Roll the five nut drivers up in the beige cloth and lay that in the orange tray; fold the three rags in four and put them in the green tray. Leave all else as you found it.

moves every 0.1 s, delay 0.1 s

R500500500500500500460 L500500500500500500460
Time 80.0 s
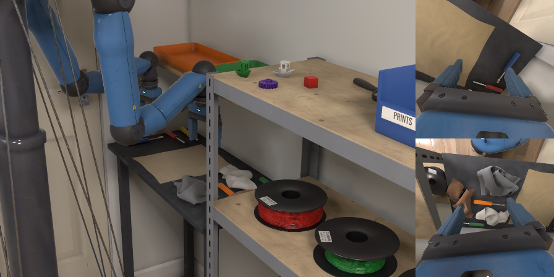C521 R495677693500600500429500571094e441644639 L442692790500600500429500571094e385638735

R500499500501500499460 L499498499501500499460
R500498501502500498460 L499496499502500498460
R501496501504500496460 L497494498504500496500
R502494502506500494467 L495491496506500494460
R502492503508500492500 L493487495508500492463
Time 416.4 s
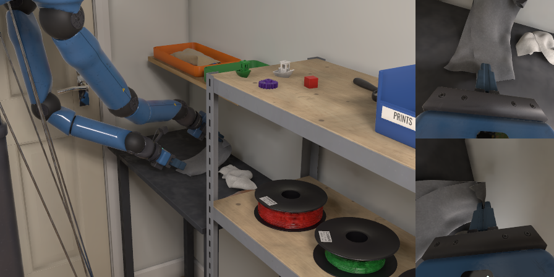C521 R510703769567562540554422531004e432638681 L475723750571557542552498415000e361657726

hold
hold
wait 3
L499500503
L498500507
L497500509
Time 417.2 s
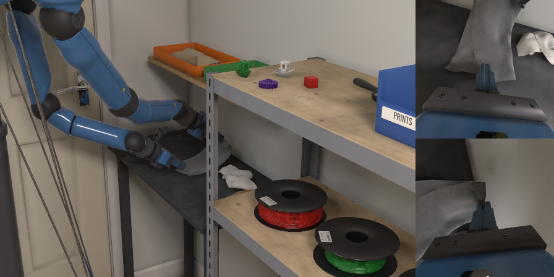C521 R510703769567562540554422531004e432638681 L475723752571557542552498415000e360657727

L497500509
L497500509
L497500509
L497501509
L498501509
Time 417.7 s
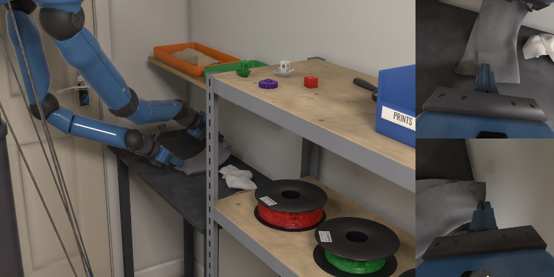C521 R510703769567562540554422531004e432638681 L474723757571557542552498415000e359657727

L497500509
L497500510
L498500509
L498500509
L497500509
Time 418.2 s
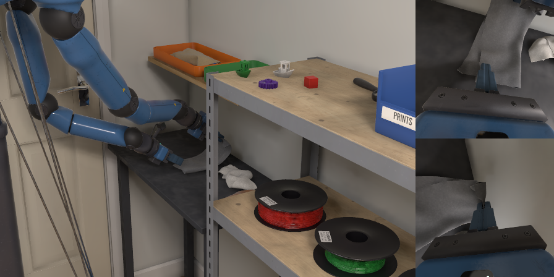C521 R510703769567562540554422531004e432638681 L472723762571557542552498415000e358657728

L497500509
L497500509
L498500508
L499500506
hold
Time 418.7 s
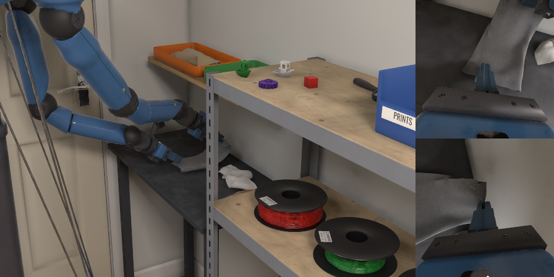C521 R510703769567562540554422531004e432638681 L471723766571557542552498415000e358657728

hold
hold
L499496499
L497491498
L493485498498499500500
L486482497496497501500
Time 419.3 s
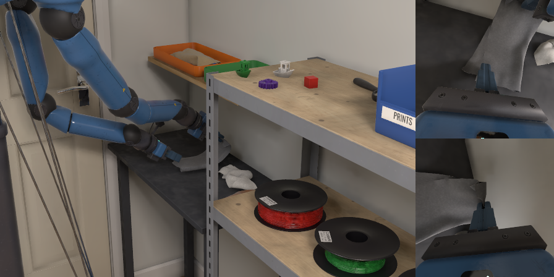C521 R510703769567562540554422531004e432638681 L470720765571557542552497415000e354657727

L477480496493496502500
L471481495491495503500
L475485495491495503500
L482489496493496502500
L491495498
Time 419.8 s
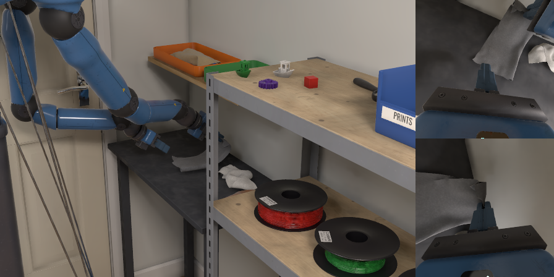C521 R510703769567562540554422531004e432638681 L458710763565566538559488420000e342657725

L498499500
hold
hold
hold
hold
L503501501501502500540
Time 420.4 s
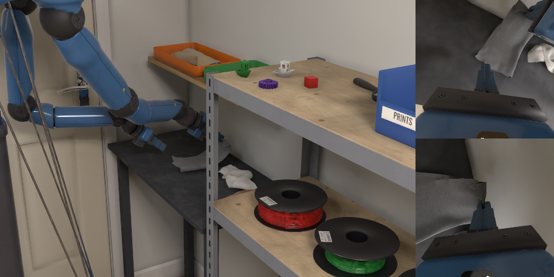C521 R510703769567562540554422531004e432638681 L456710763564567538560487421000e342657725

L508503503503504499540
L513505505504507499540
L516507505505509499540
L517506505505509499540
L517507505506509499540
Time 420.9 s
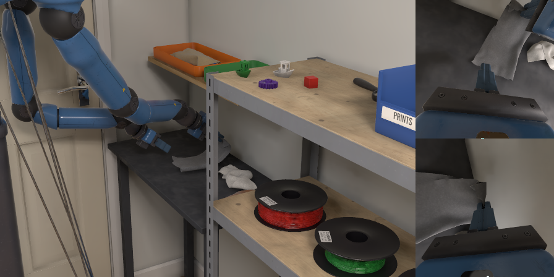C521 R510703769567562540554422531004e432638681 L463712765569563534550492414000e347657726

L518506505506510498540
L517507505505509499540
L514509505504507499533
L511511504503504499500
L507511503501502500500
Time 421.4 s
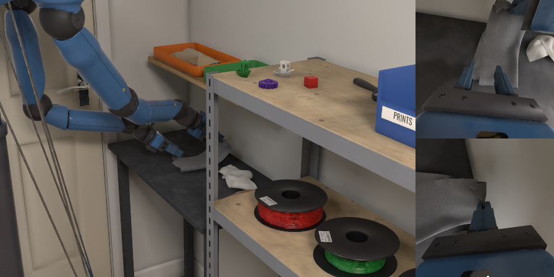C521 R510703769567562540554422531004e432638681 L472717768576559529536499407056e356657728

L504508502
L501504501
hold
hold
hold
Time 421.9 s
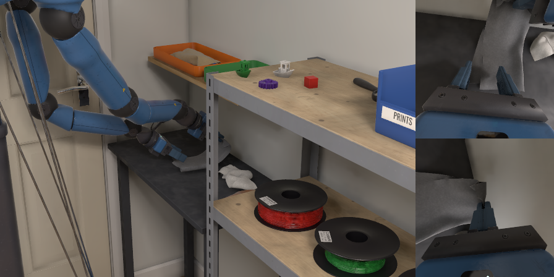C521 R510703769567562540554422531004e432638681 L473720769576559528535500406056e358657729

L500501500
L500503500
L500504500
L500504500
L500504499
L500503499
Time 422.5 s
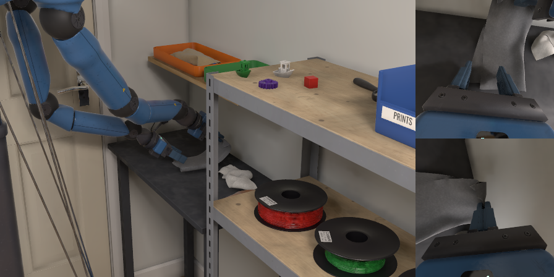C521 R510703769567562540554422531004e432638681 L473722769576559528535500406056e359657729

L500502500
hold
L499501500
hold
hold
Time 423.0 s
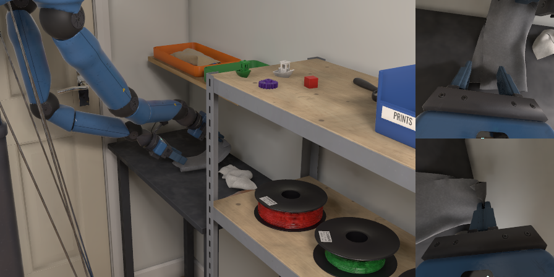C521 R510703769567562540554422531004e432638681 L473723769576559528535500406056e359657730

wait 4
L500500500
hold
hold
L500500500500500500497
L499499501
hold
L500500501500500500497
L500500502
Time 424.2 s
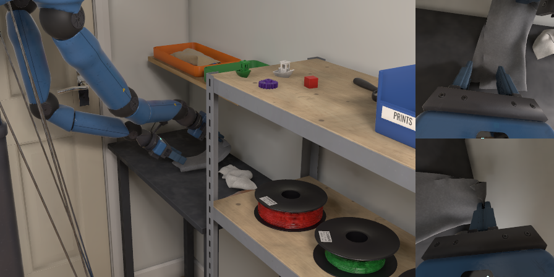C521 R510703769567562540554422531004e432638681 L473723769576559528535500406050e359657730

L499500502501499500497
hold
L499500501500500500497
L499500502
L499500502500500500497
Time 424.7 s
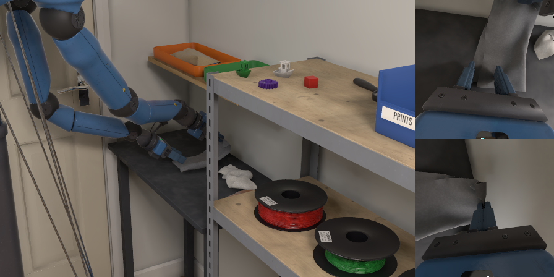C521 R510703769567562540554422531004e432638681 L473723770576558529536500407045e359657730

L500500501
L500500500500500500497
hold
L500500500500500501497
hold
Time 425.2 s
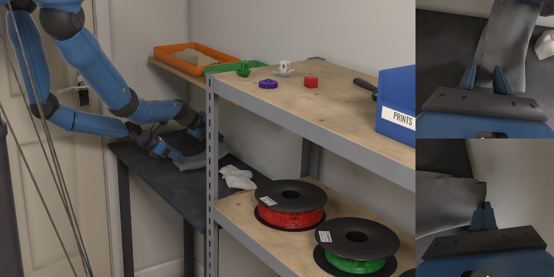C521 R510703769567562540554422531004e432638681 L473723770576559529536500407036e359657730

L500500500500500500497
L500499500500499500490
L499498501500499500490
L499497501500498500500
L498496501500495500500
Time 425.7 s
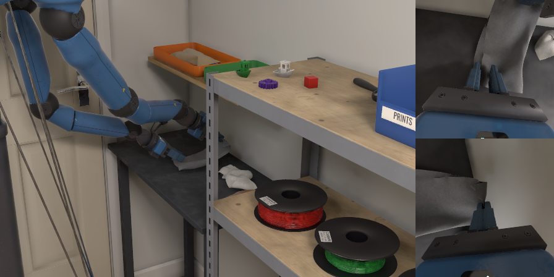C521 R510703769567562540554422531004e432638681 L473722770575559530538500407023e359657729

L498494501500493500500
L498493501500493500500
L497492501499493500500
L491488500496492500500
L483485499494492500500
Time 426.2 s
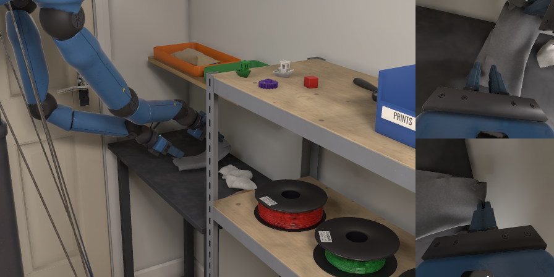C521 R510703769567562540554422531004e432638681 L470718771570560539550497414023e356657728

L476483499491492500500
L473482499489492500500
L478486499491494500500
L486491499494496500500
L494495500
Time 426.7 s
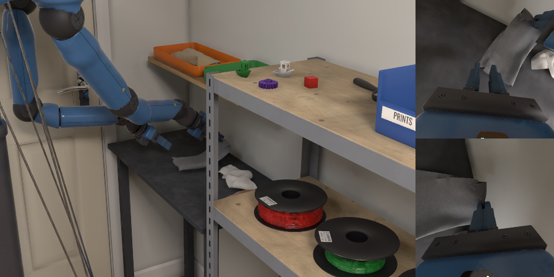C521 R510703769567562540554422531004e432638681 L458710770565566537560484422023e345657725

hold
L500500500
hold
hold
hold
R500499500e498509497 L500499500e500506500
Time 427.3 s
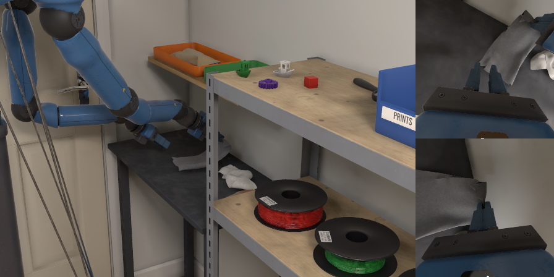C521 R510703769567562540554422531004e432638681 L458710770565567537561484422023e345657725

Re497516495 Le499512500
R500499500e497520494 Le499515500
Re497520495 Le499516500
Re497522495 Le499518500
Re498522496 Le500519500
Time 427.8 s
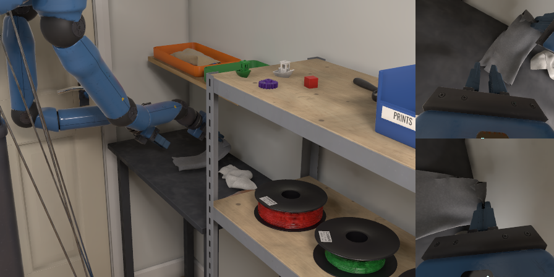C521 R510703769567562540554422531004e431649679 L458710770565567537561484422023e344665725

Re498522497 Le500519500
Re498521497 Le501518500
Re499518498 Le501517500
Re499515499 Le501514500
R500500500e500512499 L500500500e501511501
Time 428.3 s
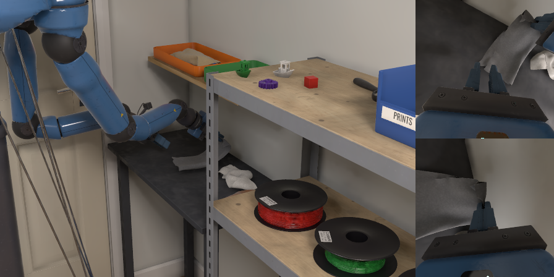C521 R510703769567562540554422531004e430660677 L458710770565567537561484422023e344675725

Re500508500 L500501500e501508500
hold
hold
hold
R499500499500501500500 L498499501499499500500
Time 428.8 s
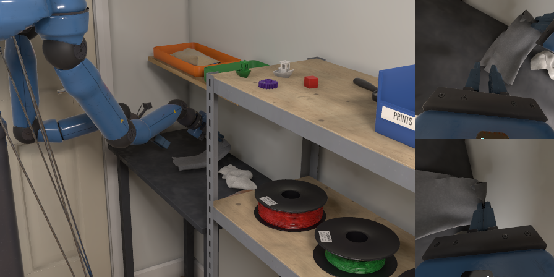C521 R510703769567562540554422531004e430662677 L458710770565567537561484422023e344677725

R497500499500502501500 L496497503497497500500
R494500500499503501500 L493495506493495500500
R492499501499505501500 L491493508491494499500
R490499500499506502500 L488492510489492498500
R489499500499506503500 L486491512487491499500
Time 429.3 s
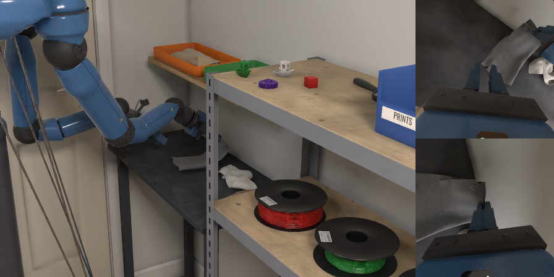C521 R506703769569564534558423529004e428661679 L454707774562571534568473432023e344677724

R489500500499506504500 L487492512487491499500
R489502499498506504500 L489493511487490499500
R489503499498505505500 L492495511487490500500
R489504499498503506500 L494496511488490501500
R490505499498502506500 L495497511488489501500
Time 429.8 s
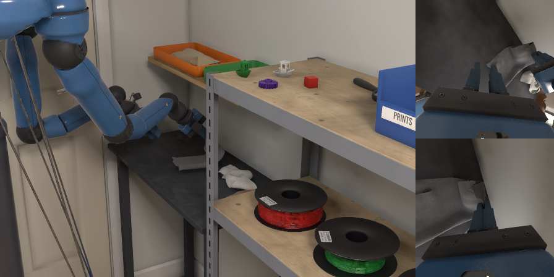C521 R500704769566571525566430525004e427659682 L448703780557578526578458454023e348677725

R490506498498503506500 L495497510487489501500
R489506498498503506500 L495497510487490501500
R489505498497502506500 L495497510488490501500
R490505498497502507500 L496498509488490501500
R490506498498502507500 L496498508488490501500
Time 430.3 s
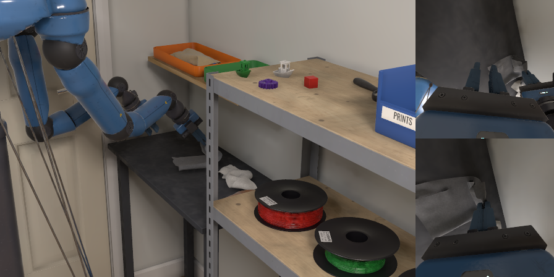C521 R494707768558579519575439525004e427658684 L445702786551584517586451482023e354677730

R489507498498502507500 L496498508489490501500
R489508498497502508500 L496499507491491501500
R488509497497502509500 L497499506492491501500
R488509497498502510500 L497499504492492501500
R489509497498501510500 L498499504493492501500
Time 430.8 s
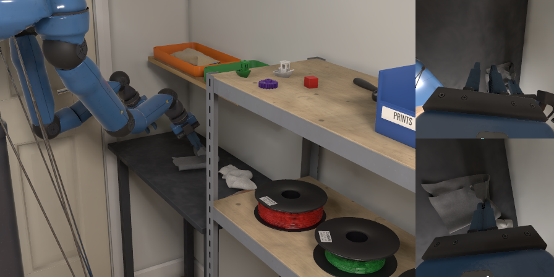C521 R488712767545588514585453524004e428656686 L444701789547587510587452507023e359676734

R489509497497501510500 L498500504493492502500
R489509497497501509500 L498500503494494502500
R490508497497501509500 L499500503496496501500
R492508497497501509500 L499500501497497500500
R493508498498500509500 L499499500498498500500
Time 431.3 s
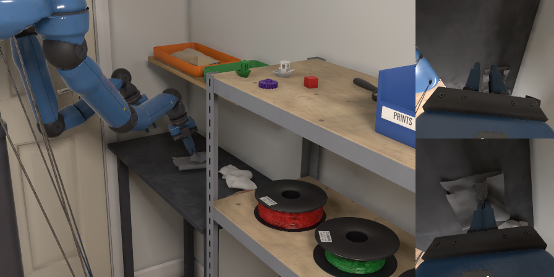C521 R482717765529595508592470525004e431653689 L443701791545589506587455521023e361676737

R493507498498500508500
R494507498498500508500 L500500500
R494506498498500507500
R495504499498500506500
R497503499499500504500
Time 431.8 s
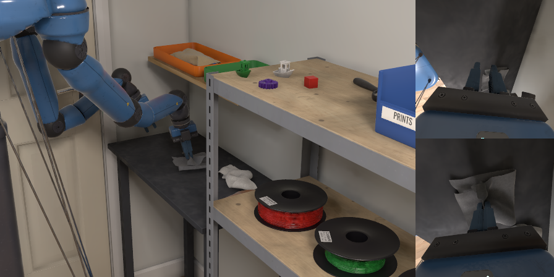C521 R479720764516599504595483526004e434649692 L443701791544589506587455522023e361676737

R498502499500500503500
hold
hold
hold
R499501502499500503500
R497502502498500505500
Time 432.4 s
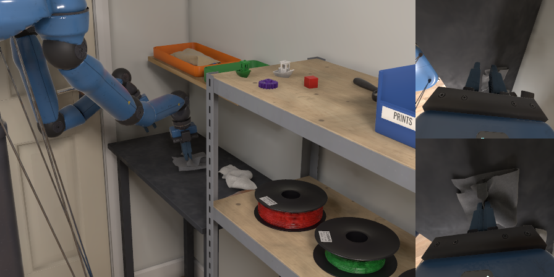C521 R479721764513599504596487526004e435647693 L443701791544589506587455521023e361676737

R498501501499500504500
hold
hold
hold
R498500500500500500540
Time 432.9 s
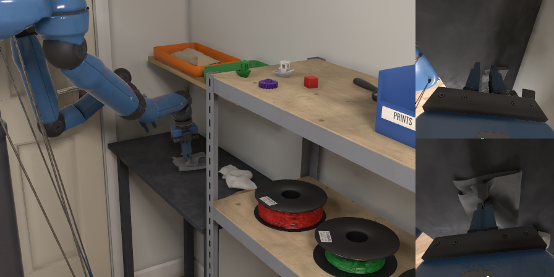C521 R478722765509600503596491526004e436645694 L443701791544589506587455521023e361676737

R495500499500500500540
R493500498500500500540
R492499497500500500540
R491498497500500500530
R491498497
